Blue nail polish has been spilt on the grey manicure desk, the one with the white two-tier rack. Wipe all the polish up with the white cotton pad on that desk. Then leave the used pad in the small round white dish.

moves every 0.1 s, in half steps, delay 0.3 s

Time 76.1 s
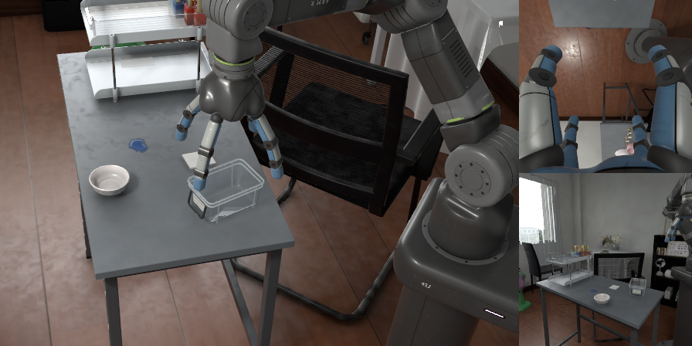C539 R502678481500600500589500454150t500414647i586500647m500586647r414500647e572635536

hold
R498508511t500506500i494500500m500494500r506500500
R497518530501498502500t500512500i489500500m500489500r511500500
R495534556503496500500t500511500i489500500m500489500r511500500
R495548579t500509499i490500499m500490499r510500499
R494558598502496499500t500506500i489500500m500489500r511500500
R493564606501496502500t500505500i489500500m500489500r511500500
R492566609501496502500t500505500i488500500m500488500r512500500
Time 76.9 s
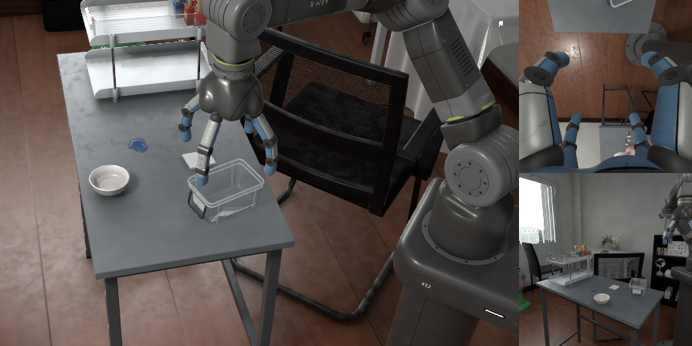C539 R501682486500600501590501456133t500426647i574500647m500574647r425500647e573635539

R493568610501496502500t500507500i489500500m500489500r511500500
R493568610503496500500t500508500i489500500m500489500r511500500
R492568612503496500500t500508500i488500500m500488500r512500500
R491568610503496500500t500508500i488500500m500488500r512500500
R492566612503496500500t500509500i488500500m500488500r512500500
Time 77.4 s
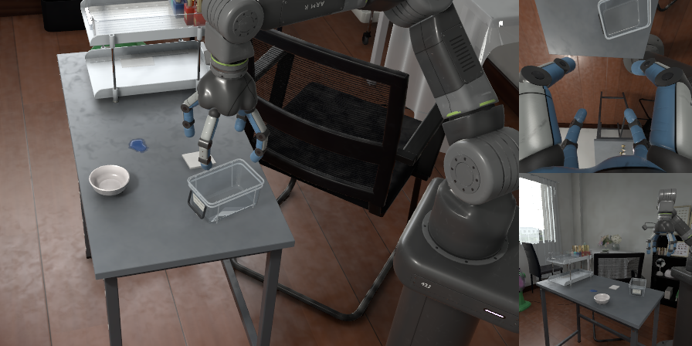C539 R499695509499600502591502458107t500435647i558500647m500558647r442500647e579640551

R493568610503496500500t500509500i488500500m500488500r512500500
R493566610t500510500i495500500m500495500r505500500
R492568609503496500500t500512500i494500500m500494500r506500500
R492568609502496503500t500512500
R491572607502496503500t500504499i491500498m500492498r508500498
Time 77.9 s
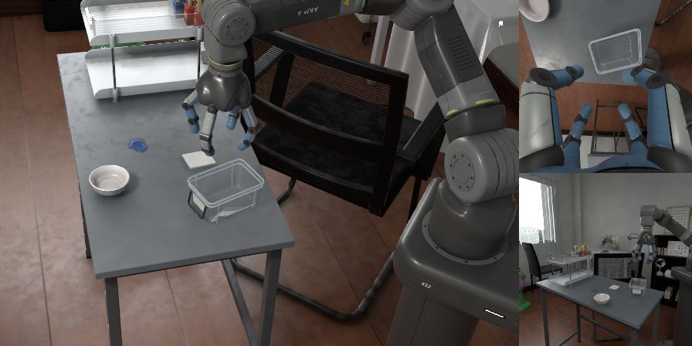C539 R497710533499600503592502461077t500448647i541500647m500541647r459500647e583646562

R489576604504496502500t500513496i478500493m500478493r522500493
R485580596503496500500t500502499i498500499m500497499r503500499
R483584590503496500500t500511498i491500497m500490497r510500497
R484580575503496500500t500497502i512500503m500512503r488500503
R483570558
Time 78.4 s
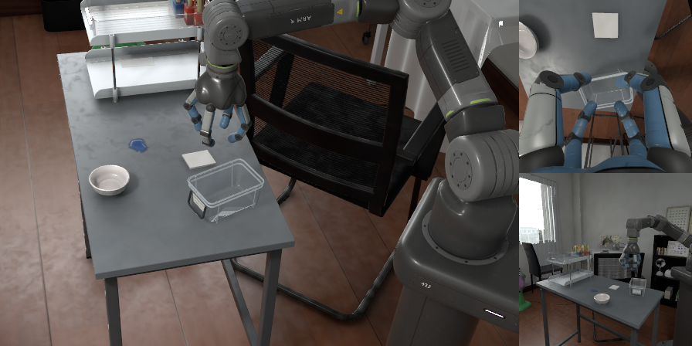C539 R495725556498600505593504464047t500464645i527500644m500527644r473500644e586655570

R489550536503498500500i510500503
R493528518501498502500
Rm500502501r498500501
hold
R500500500
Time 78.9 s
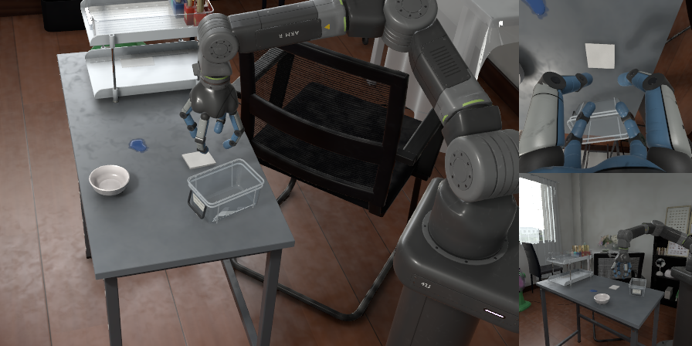C539 R492739569498600506594504466056t500463646i536500646m500536646r464500646e583664574

hold
R498502504
R489510516
R479520531
R469532549
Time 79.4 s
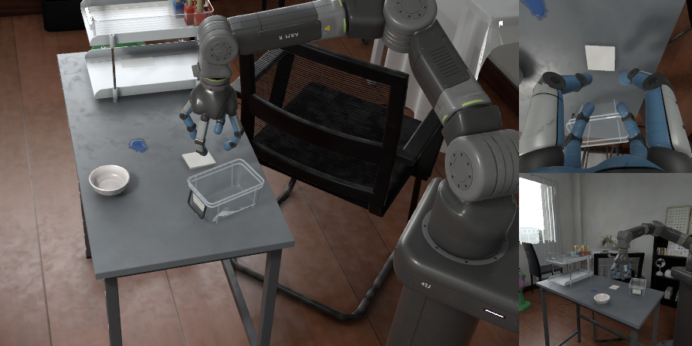C539 R491741570497600506594505466059t500463646i537500647m500538647r462500647e583665574

R462542559
R463556561500502500500
R465560554
R476560538
R484552522e480518493
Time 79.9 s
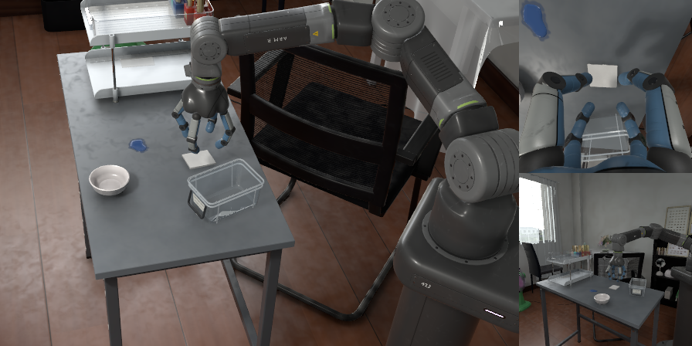C539 R486747578497600506594504466059t500463646i537500647m500538647r462500647e579670574

R493542510e487502492
R496530505e492494493
R500516503501502502500
R500508503
hold
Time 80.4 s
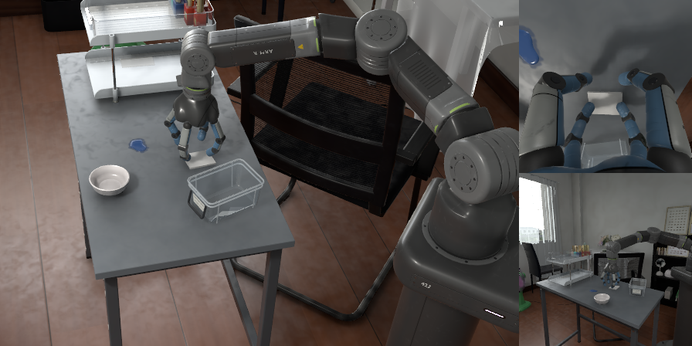C539 R482757585498600506594504466059t500463646i537500647m500538647r462500647e573677573

hold
Rm500499500
Rt500503500i496500500m500497500r503499500
R503508498t500505500i495500500m500495500r505499500
R504506495i495500500
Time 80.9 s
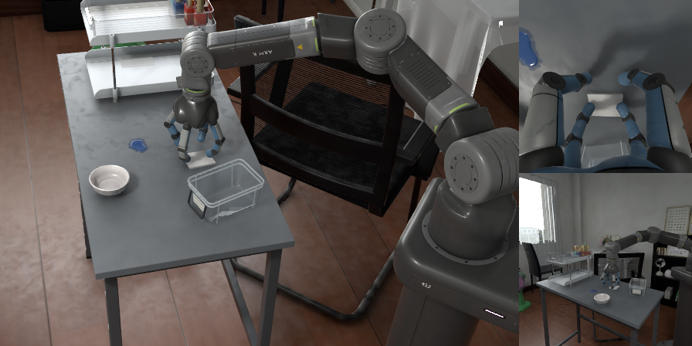C539 R481758585497600506594505465059t500463646i537500647m500538646r462501647e572676572

R504506495t500503500m500496500r505500500
Rt500501500i498500499m499499500r501501500
Rt500506498i490500497m499492498r508501498
R499506498500498500500t500501500i499500500m499499501r501501500
R484506495500490500500t500503499i495500499m499496499r505501499
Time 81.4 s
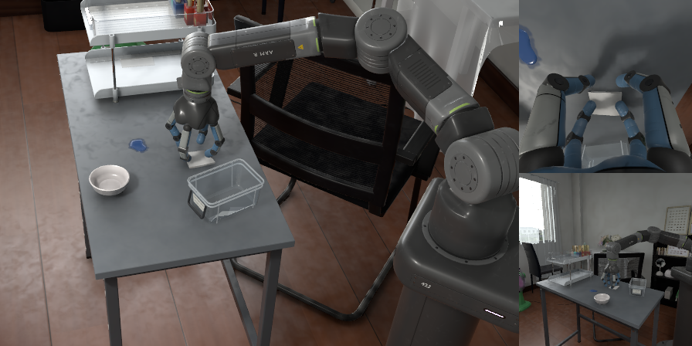C539 R482759584497600506594505465049t500468646i532500647m501533646r468499646e572676573

R464504489500480500500t500498502i504500502m500502502r497500502
R445504484500474500500t500498501m499502502
R434504480500472500500i504500501r495499502
R428504482501472502500r495499502
R425506487501470502500
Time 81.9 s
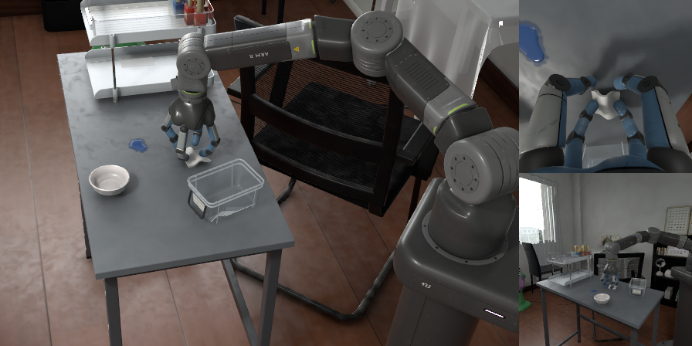C539 R478759583497600506596505472044t500470646i528500646m501530645r472501645e570677572

R424506495505470504500r496499501
R430506503508470507500
R440504510511472512500
R455504514512474513500
R471504512510482510500
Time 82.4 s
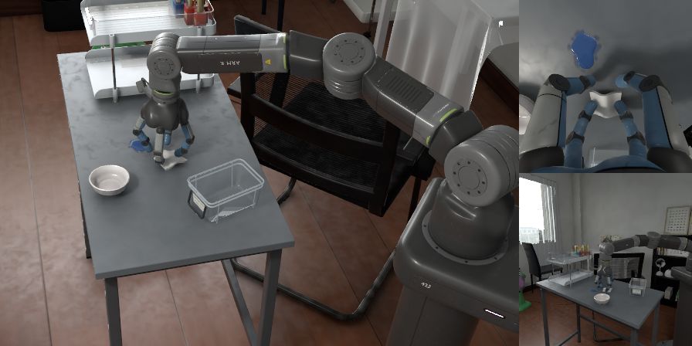C539 R463758581495600506600505493048t500469647i531500647m500532647r468500647e557685562

hold
hold
Rr500499500
Rm501500501
hold
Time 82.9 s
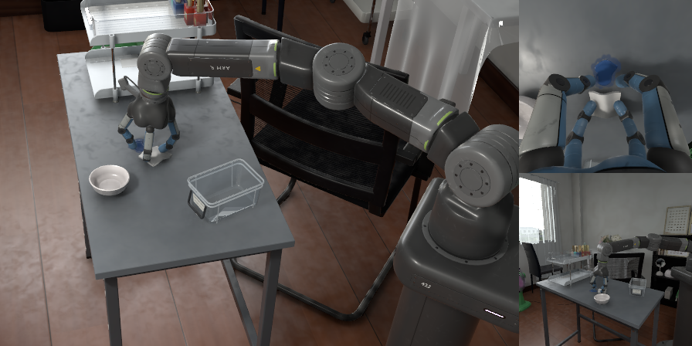C539 R455758583488599510599511507047t500469647i531500647m499532647r467500647e552688557

Rr500499500
R496506505502500503500m501500500r501500500
R490506510505500506500m501501500
R484504515507500510500
R482504519510500510500
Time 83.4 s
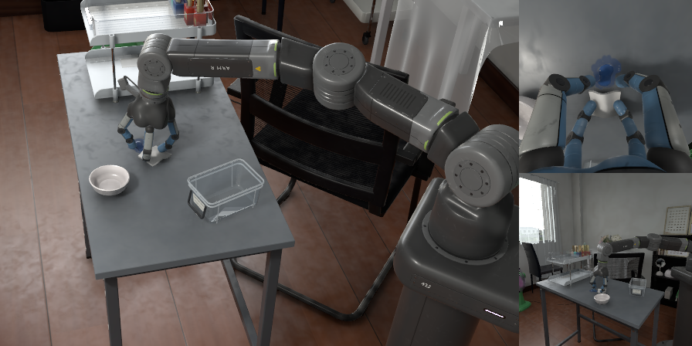C539 R455758583488599511599511507046t500469647i531500647m500531647r467499647e552688557

R482504519510500510500
R482504519509500508500r500500501
R480504517507500510500m500502501
R480504517508500511500
R480504517508500511500
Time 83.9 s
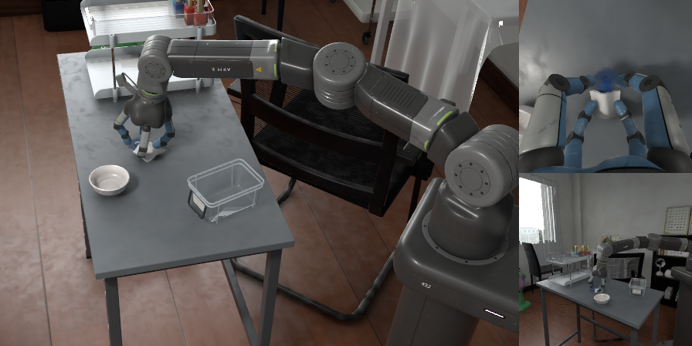C539 R452758585483597515598516508046t500469647i531500647m500530646r469500646e552688557

R482504516510500510500m500503501
R483504518510500510500r498500501
R482504516510500510500
R487504512
Rr497500501
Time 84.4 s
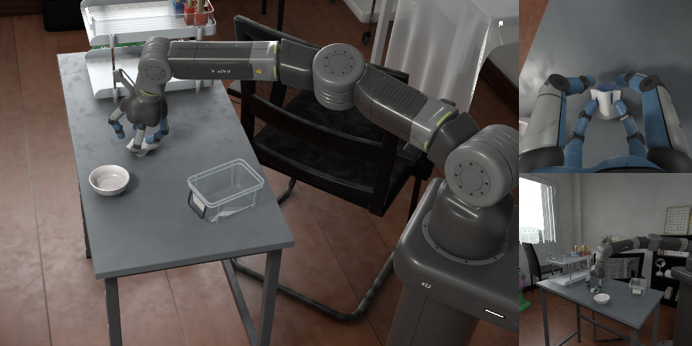C539 R448757589475594522597523510046t500469647i531500647m500531646r470500647e552689557

R498506504
hold
R500506503
Rr497500500
hold
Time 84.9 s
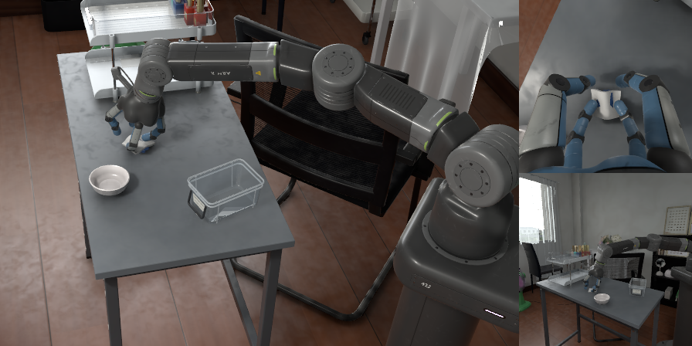C539 R445757591472593525596526511047t500469647i531500647m500532647r469500647e552689557

hold
R494504505502500503500t500495500i505500500m500508501r492500501e500494500
R490502510505500506500t500494500i506500500m500510501r489500501
R490502510m500511501r489500501
R494504505m500509501r491500501
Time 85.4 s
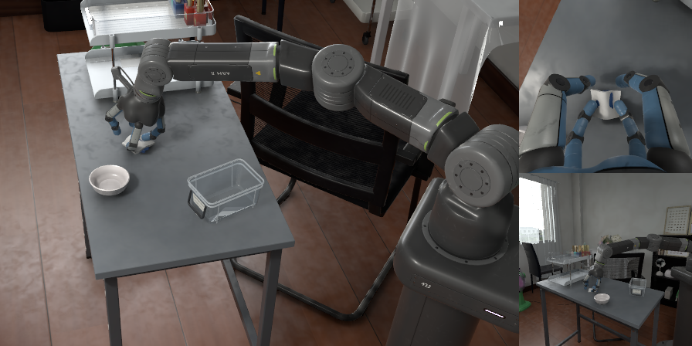C539 R445757591472593525596526510047t500469647i531500647m500531646r469500646e552689557

R493506498502500503500
R492506493
R493506490
R492508489501500502500
R494508492m499503501
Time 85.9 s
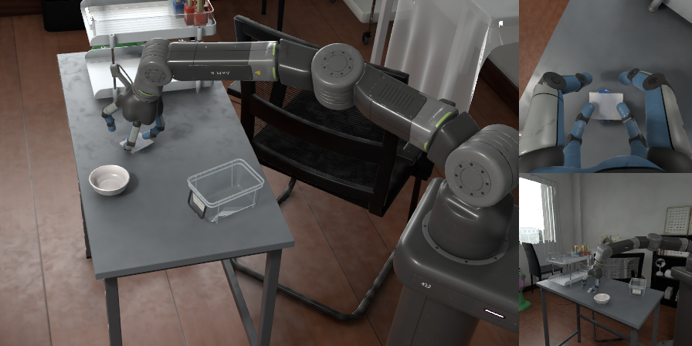C539 R444756593469591527595529511060t500463647i537500647m500539647r461501646e552688556

R498508497
R504508505m499502501r496498501
R507508510
R511508514499500498500m499501501
R510508517
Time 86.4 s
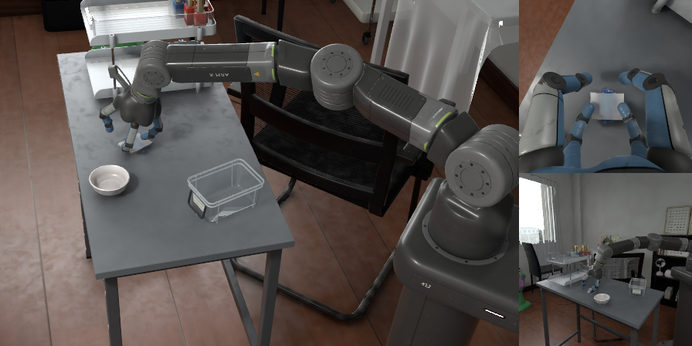C539 R443756592468591528595529512061t500463647i537500647m501540647r461501646e551688556

R513508518499500498500r498501501
R513506518
R511506514r499502501
R507506510m501505501r499503501
R502506503r500503501
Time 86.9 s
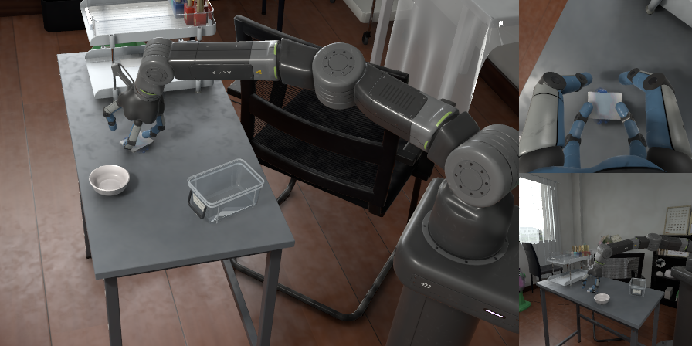C539 R444756594469591527595529511058t500463647i537500647m499536646r460498646e552688557

R499506498r500503501
R494506492m501505501r500503501
R489508486501500502500m501504501r500503501
R484506482502500503500
R480506477504500505500
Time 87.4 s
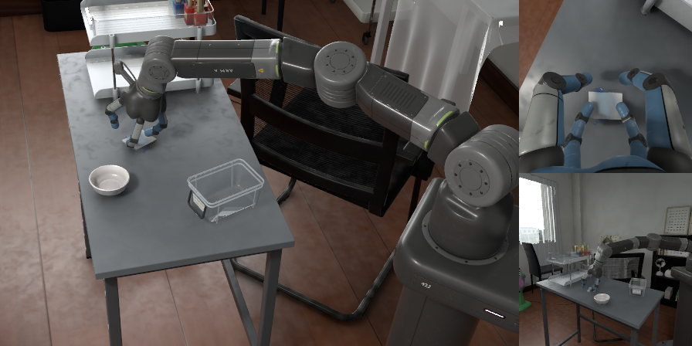C539 R445756596469591527595529511059t500463647i537500647m500538647r462499647e553688558

R479506476
R482506476502500503500m497501501r496499501
R486506481502500503500m497500500
R490506487m496500500r495499501
R496506495m496500500r495499500
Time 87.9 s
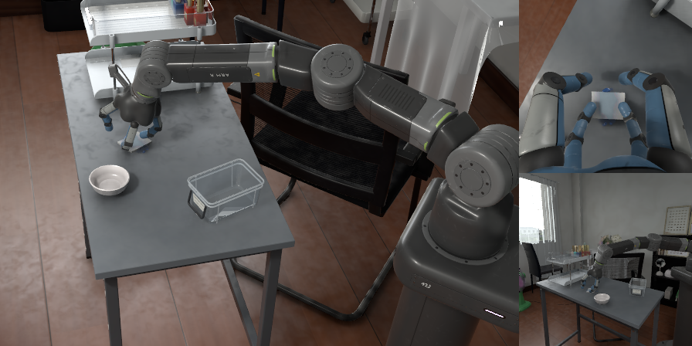C539 R442756592467590529594531512061t500463647i537500647m503540647r465502647e552688556

R501506502m496500500r494499500
R509508508499500498500m496500500
R515506516498500497500
R521508521495500496500m498501501
R523506527495502496500r497502501
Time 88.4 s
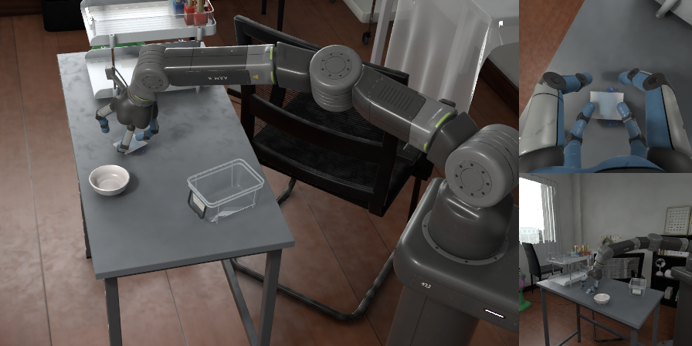C539 R440756591466589530594532512059t500463647i537500647m500538646r463500646e551688555

R523508527496500495500
R522508526m501503501r499503501
R519508521498500497500m501504501
R514506515m502504501r500504501
R506506505m502505501
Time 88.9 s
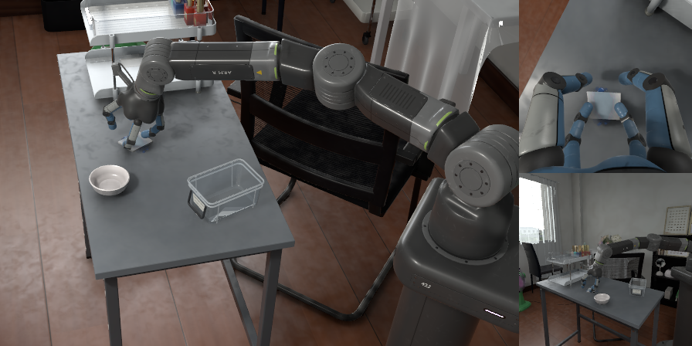C539 R444756595468591527595530511057t500463647i537500647m498535646r460498647e553689557

R502506499r500505501
R494506489503500500500m501505501
R487506480r500505501
R481506472503500500500
R478506464501500502500e484496479
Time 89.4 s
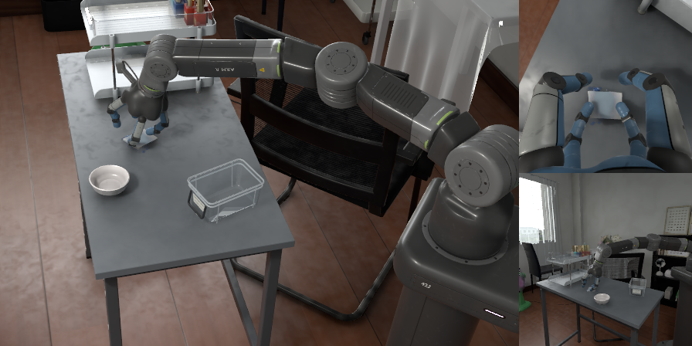C539 R446756597469591526595529511058t500463647i537500647m500537646r462499647e554689559

R479506466502500503500r495500501
R479506469m497502501
R483506475502500503500m496501501r494499501
R487506480r493498501
Rm495500501
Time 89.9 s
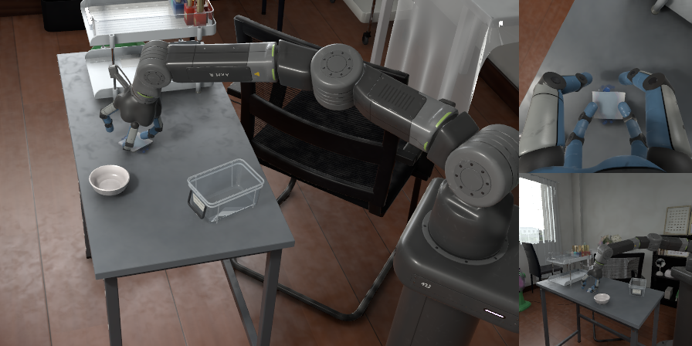C539 R442756591468590528595530511060t500463647i537500647m502539647r466503646e551688556

Rr493498501
hold
Rm496501500r494499501
Rm496501500
hold
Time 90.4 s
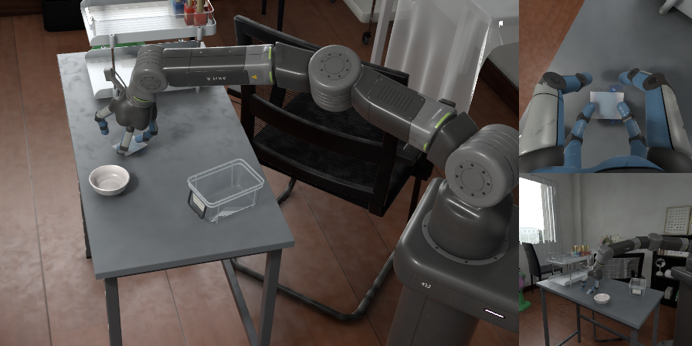C539 R440756589467590529594531512059t500463647i537500647m501538647r463501647e550688554

hold
R498508494
R500508490499500498500
R499508486
R497506482
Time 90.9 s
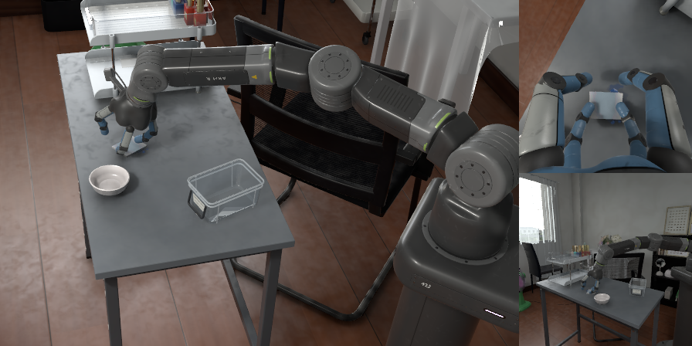C539 R440756589467590529594531512058t500463647i537500647m499537647r462500647e550688554

R495506484
R493506488m498502500r496501501
R494506495501500502500
R493506498502500503500
R493506500
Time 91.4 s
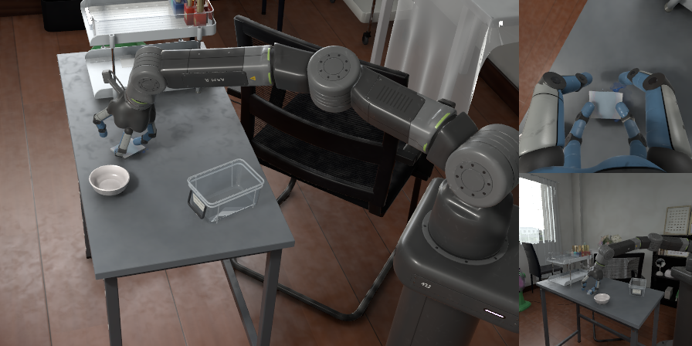C539 R440756587468590529595530512058t500463647i537500647m499537647r462499647e550688554

R492506503501500504500
R494506505502500503500m499501501
R495506504502502503500m500501501
R495506504502502503500
R495506504502500503500m501501501r497499501
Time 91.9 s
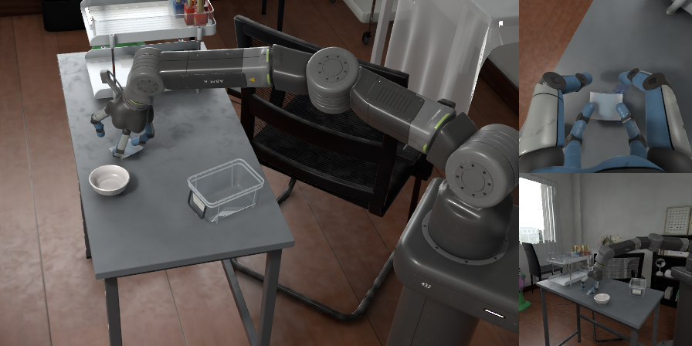C539 R439756586466589530594531512059t500463647i537500647m498538646r462500646e549688553

R494508505502500503500
R495508506502500503500m501501501r498499501
R495506506502500503500
R496506505502500503500
R496506505502500503500r499501501
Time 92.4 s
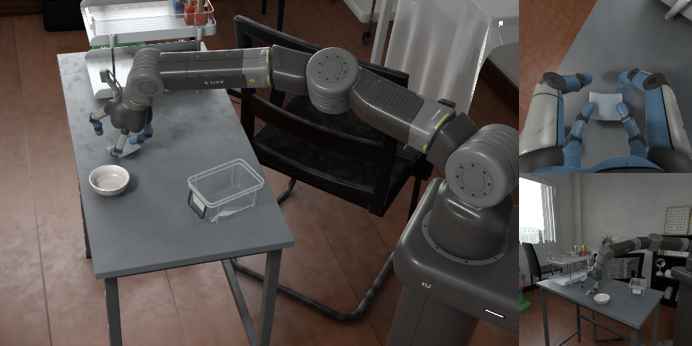C539 R437756587465588531594533512059t500463647i537500647m499538647r461500647e549688553

R496506505502500503500m501501500
R495506506504500502500
R495506506505500504500r499501500
R495506506r499501500
R495506506504502505500m500502500
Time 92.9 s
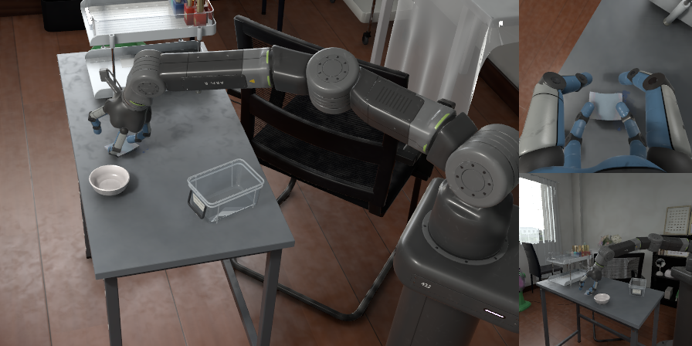C539 R436756588462587532593535513058t500463647i537500647m500537647r462499647e549689553

R495506506
R494506505502500503500
R495506504502500503500
hold
Rr498501501
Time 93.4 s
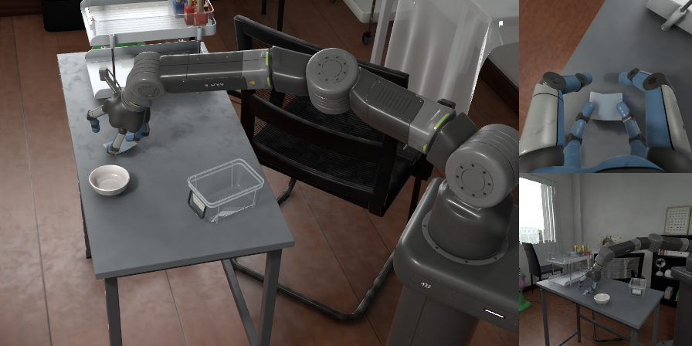C539 R435756589461585534592537513059t500463647i537500647m500537646r463500646e549689553

hold
Rm499501501
hold
hold
R502506506
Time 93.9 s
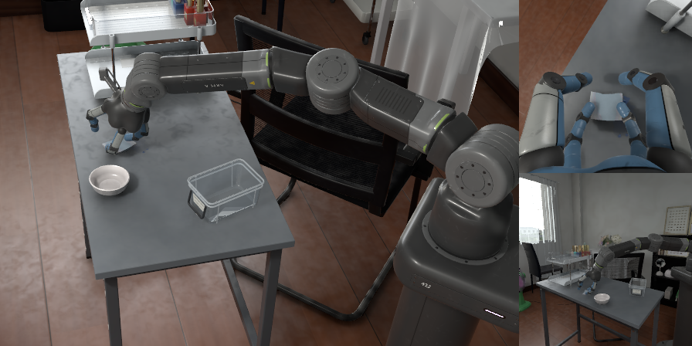C539 R435756590460585535591538514059t500463647i537500647m501538646r463500646e549689553

R504506509
R508506514499500498500
R509506516
R510506517
R509506516500500497500m500503501r499503501
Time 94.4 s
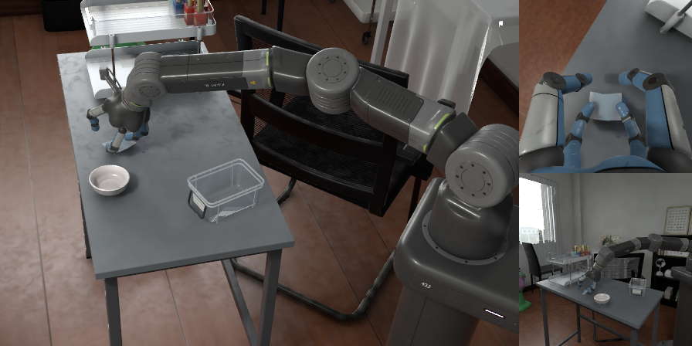C539 R435756590459585535591538514058t500463647i537500647m500537646r462499647e549689553

R509506516
R511506514499500498500m500504501
R513506518499500498500
R516506521498500497500r498504500
R518506524m500504501
